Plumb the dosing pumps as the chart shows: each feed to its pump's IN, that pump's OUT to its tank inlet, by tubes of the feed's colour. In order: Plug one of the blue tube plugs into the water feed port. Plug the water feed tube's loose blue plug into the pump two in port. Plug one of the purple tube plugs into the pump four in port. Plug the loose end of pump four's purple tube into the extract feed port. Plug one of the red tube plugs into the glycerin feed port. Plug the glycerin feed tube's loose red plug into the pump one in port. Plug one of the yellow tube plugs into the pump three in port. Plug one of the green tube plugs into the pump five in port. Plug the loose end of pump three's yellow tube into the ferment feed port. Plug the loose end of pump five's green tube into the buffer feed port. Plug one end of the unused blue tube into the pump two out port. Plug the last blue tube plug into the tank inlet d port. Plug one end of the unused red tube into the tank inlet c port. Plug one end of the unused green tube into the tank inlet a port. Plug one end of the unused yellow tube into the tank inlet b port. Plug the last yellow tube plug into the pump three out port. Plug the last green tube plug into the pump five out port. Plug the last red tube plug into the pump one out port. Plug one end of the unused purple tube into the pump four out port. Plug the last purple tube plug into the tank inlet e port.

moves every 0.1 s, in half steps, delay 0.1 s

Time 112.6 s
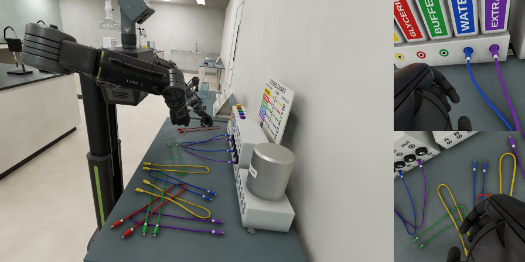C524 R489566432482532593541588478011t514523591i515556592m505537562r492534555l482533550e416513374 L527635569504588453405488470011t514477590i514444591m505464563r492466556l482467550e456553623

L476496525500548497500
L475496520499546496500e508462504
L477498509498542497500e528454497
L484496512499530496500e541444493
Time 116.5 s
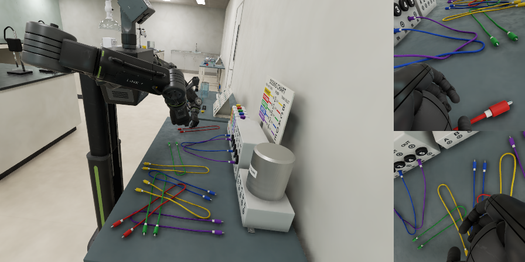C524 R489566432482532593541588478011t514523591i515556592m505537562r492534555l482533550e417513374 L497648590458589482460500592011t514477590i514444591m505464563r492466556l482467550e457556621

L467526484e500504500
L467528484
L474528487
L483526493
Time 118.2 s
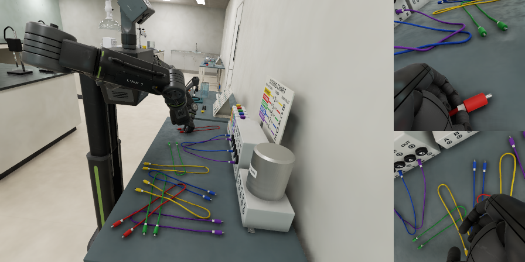C524 R489566432482532593542588478011t514523591i515556592m505537562r492534555l482533550e416513374 L490657587458589482460500592000t515470590i516453592m505464562r492466556l482467550e458560620

Lt500496500i501505499
Lt499496500i500505499
Lt500498499i500503499
Lt500493496i501507495m500500498r500500498l501500498
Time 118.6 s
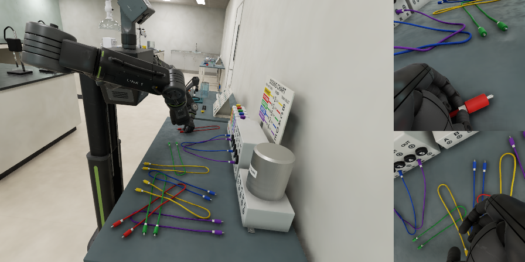C524 R489566432482532593542588478011t514523591i515556592m505537562r492534555l482533550e417513374 L490657587458589482460500592000t515469591i516455593m505464563r492466556l482467550e458560620

Lt501489493i502511492m500500497
Lt501487492i502513491r500500497
Lt501491496i502509495m500500497l501500498
Lt500494498i501506497m500500497r500500498
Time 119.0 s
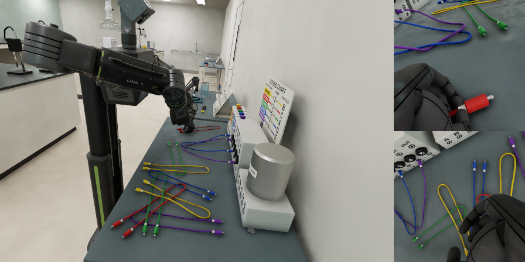C524 R489566432482532593541588478011t514523591i515556592m505537562r492534555l482533550e417513374 L490657587458589482460500592000t515469590i517456592m505464560r492466553l482467548e458560620

Li501506497r500500498l500500498
Lt500493497i501507496m500500497r500500498l500500498
L497494500t500494497r500500498
L497484500m500500497r500500498l500500498
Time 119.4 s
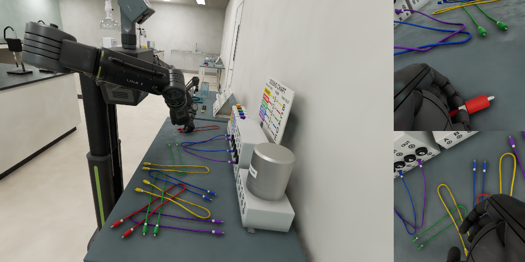C524 R489566432482532593542588478011t514523591i515556592m505537562r492534555l482533550e416513374 L490657587458589482460500592000t515469591i516455592m505464556r492467551l482467546e458560620

L498470501r500500498
L498460501m500499498r500499498l500499498
L500450500
L499446498r500499499
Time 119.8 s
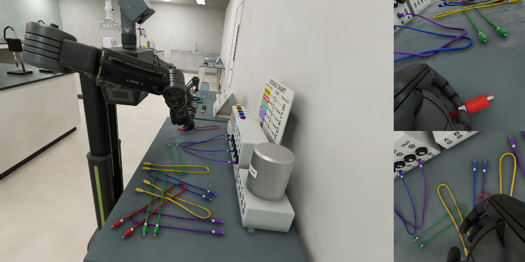C524 R489566432482532593541588478011t514523591i515556592m505537562r492534555l482533550e417513374 L490652587459589482460500592000t515469591i516455592m505463554r492466549l482466544e456557622

L497460500m500499499r500499499l500499499
L497478500
L497492500498500501500
Lr499499499
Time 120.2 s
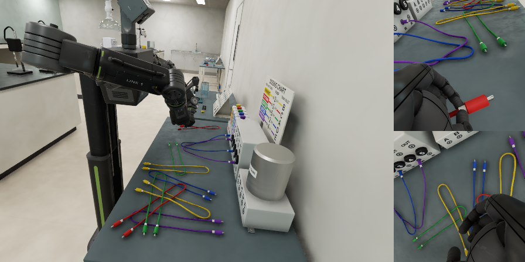C524 R489566432482532593542588478011t514523591i515556592m505537562r492534555l482533550e417513374 L490646587458589482460500592000t515469591i516455592m505462553r492465548l482465543e453553624

hold
hold
L503476500r500499500
L510456503500496500500
L518448504503482500500
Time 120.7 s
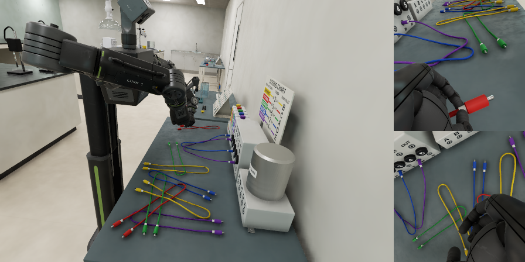C524 R489566432482532593541588478011t514523591i515556592m505537562r492534555l482533550e417513374 L490645587458589482460500592000t515469591i516455592m505462552r491464547l482465543e453553624

L525454507507468503500
L527464507508460504500
L532472507508456504500
L533480508508454504500
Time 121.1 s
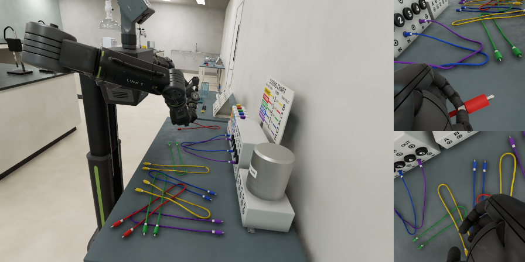C524 R489566432482532593542588478011t514523591i515556592m505537562r492534555l482533550e416513374 L494637588460589478447497585000t515469591i516455592m505462552r491464547l482465543e449548626

L533484508508454504500
L533488508506454505500
L532490507506454505500
L530492508507454507500
